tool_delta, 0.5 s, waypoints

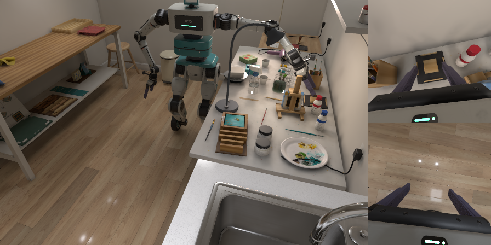R -358 1221 2083, -32 94 10, 31 0 95, 128. L 764 817 1399, 58 79 -20, -37 3 -93, 82. Base. Camera 1651, -1 60 80, 100 2 0

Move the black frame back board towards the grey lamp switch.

R500500500 L507498510500503494500
